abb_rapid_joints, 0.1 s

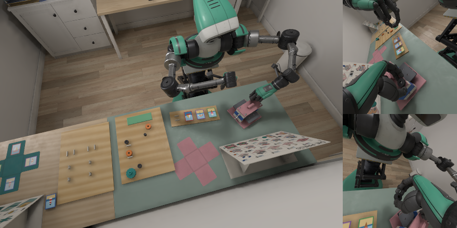R joints 104 24 -63 91 130 -104 -62, 393 -9 203, 0 0 -100, -81 59 0, 16, tips 15 32 124, 24 62 125, 6 63 125, -10 43 56, -22 42 51. L joints 126 64 -104 102 130 -73 -54, 483 194 121, 0 1 -100, -4 100 1, 26, tips 17 -26 124, 24 -70 126, 6 -65 125, -10 -41 61, -21 -40 56. Torso joints 173. Base. Camera 886 -415 1021, -43 7 -90, 24 97 -4
T_ROB_R: MoveAbsJ [104.4,24.1,-63.3,90.8,129.5,-103.8,-62.5], vmax, fine, tool0;
T_ROB_R: g_MoveTo 16.2;
T_ROB_R: Set_thumb [15.0,31.6,124.1];
T_ROB_R: Set_index [23.8,62.2,124.8];
T_ROB_R: Set_middle [6.0,63.5,124.7];
T_ROB_R: Set_ring [-9.9,43.2,55.5];
T_ROB_R: Set_little [-21.8,42.1,50.7];
T_ROB_L: MoveAbsJ [126.4,64.0,-103.7,101.8,130.5,-72.6,-53.7], vmax, fine, tool0;
T_ROB_L: g_MoveTo 26.2;
T_ROB_L: Set_thumb [17.3,-26.1,124.2];
T_ROB_L: Set_index [24.0,-70.0,125.6];
T_ROB_L: Set_middle [6.4,-64.7,125.0];
T_ROB_L: Set_ring [-9.8,-40.5,61.3];
T_ROB_L: Set_little [-21.3,-39.5,55.6];
Set_torso [172.9];
Set_base [0.0,0.0,0.0];

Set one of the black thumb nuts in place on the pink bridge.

T_ROB_R: MoveAbsJ [104.3,24.1,-63.3,90.9,129.5,-103.8,-62.5], vmax, fine, tool0;
T_ROB_R: g_MoveTo 1.1;
T_ROB_R: Set_thumb [17.1,55.5,115.1];
T_ROB_R: Set_index [21.5,50.0,120.7];
T_ROB_R: Set_middle [5.7,53.0,120.3];
T_ROB_R: Set_ring [-10.2,42.6,55.6];
T_ROB_R: Set_little [-21.4,42.1,50.6];
T_ROB_L: MoveAbsJ [131.8,68.4,-108.0,109.3,122.9,-64.4,-34.6], vmax, fine, tool0;
T_ROB_L: g_MoveTo 26.9;
T_ROB_L: Set_thumb [16.3,-26.1,124.2];
T_ROB_L: Set_index [24.0,-69.0,125.6];
T_ROB_L: Set_middle [6.4,-67.7,125.0];
T_ROB_L: Set_ring [-9.8,-40.5,63.3];
T_ROB_L: Set_little [-21.3,-39.5,56.6];
Set_torso [173.7];
Set_base [0.0,-0.1,0.0];
